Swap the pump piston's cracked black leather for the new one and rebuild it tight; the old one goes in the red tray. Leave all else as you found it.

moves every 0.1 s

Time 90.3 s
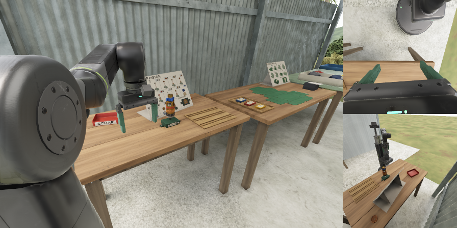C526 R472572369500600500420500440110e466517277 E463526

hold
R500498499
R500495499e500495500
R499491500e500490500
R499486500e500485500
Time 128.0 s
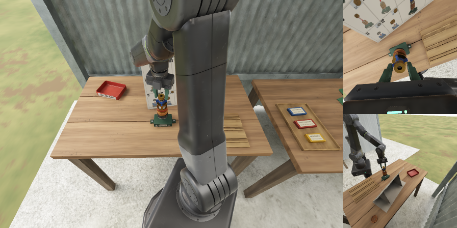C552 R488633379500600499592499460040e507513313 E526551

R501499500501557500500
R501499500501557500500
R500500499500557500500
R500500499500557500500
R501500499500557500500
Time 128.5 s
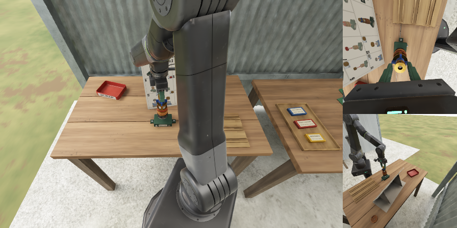C552 R488633379500600500520500402040e507513313 E526551

R501499499500557500500
R501499499500557500500
R501499499500557500500
R501500499500558501500
R501500499500558501500
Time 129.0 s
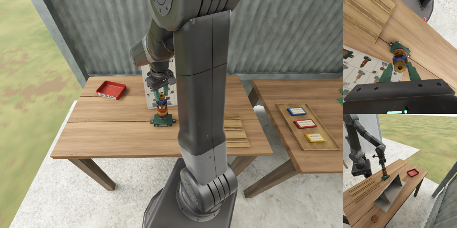C552 R488633379500600500418500443040e508513313 E526551

R501499499500557500500
R501499499500557500500
R500499500500557500500
R501500500500557500500
R501500499500557500500
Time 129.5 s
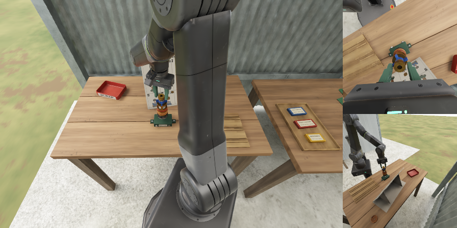C552 R488633380500600500410500543040e508513313 E526551

R501500499500557500500
R501499499500557500500
R501499499500557500500
R501499499500557500500
R500500499501557500500
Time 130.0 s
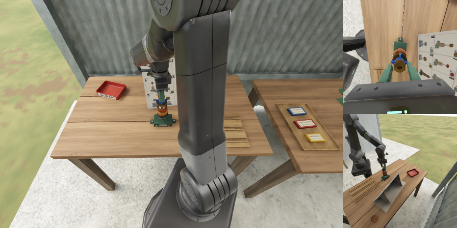C552 R488633379500600500493500600040e508513313 E526551

R500500499501557500500
R501499499500557500500
R501499500500554500460
R501500500500534500500
R501500499500513500500
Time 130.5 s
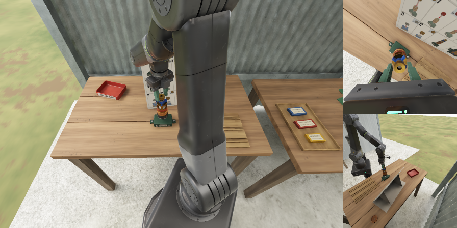C552 R488633379501600500575500566040e507513313 E526551

hold
R501499499
hold
R501499500501495500500
R501499500501475500500
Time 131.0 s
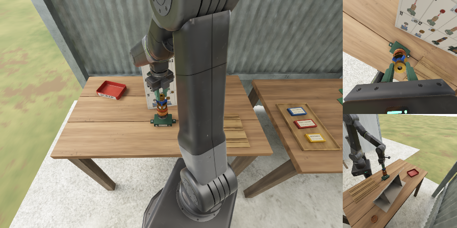C552 R488633379500600500575500566031e508513313 E526551

R501499500500453500500
R501499500500442500500
R502499500500440500500
R502499500500440500500
R502499500500440500500
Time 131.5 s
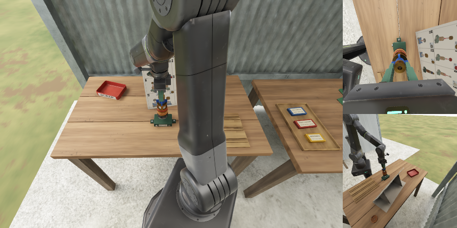C552 R488633379500600500486500599031e508513313 E526551

R502499500500439500500
R502499500500439500500
R501499500500440500500
R501499500500440500500
R501499500500440500500
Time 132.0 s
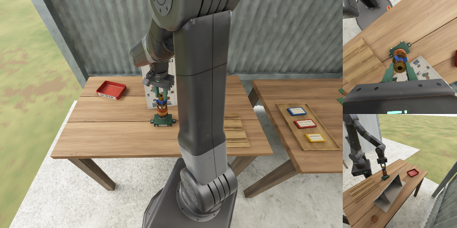C552 R488633379500600500405500532031e508513313 E526551

R501499500500440500500
R501499500500439500500
R501499500500439500500
R501499500500440500500
R501499500500440500500
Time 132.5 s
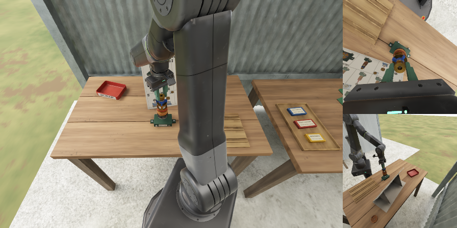C552 R488633379500600500429500429031e508513313 E526551

R501499500500440500500
R501499500500440500500
R501499500500440500500
R501499500500440500500
R501499500500440500500
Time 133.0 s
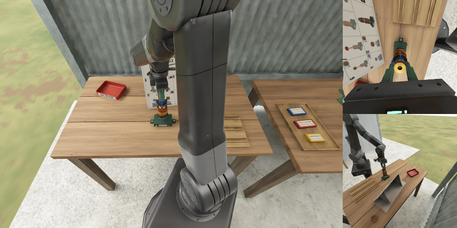C552 R488633379500600500532500405031e508513313 E526551

R501499500500441500500
R501499500500441500500
R501499499500440500500
R501499499501440500500
R501499499501444500500
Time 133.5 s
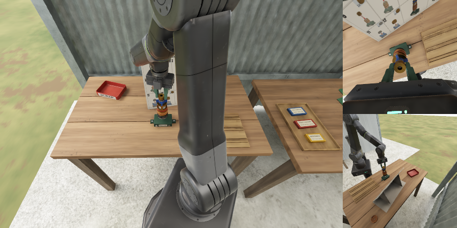C552 R488633379500600500599500485031e508513313 E526551

R501497499500465500500
R501495499500487500500
hold
R501498499
hold
hold
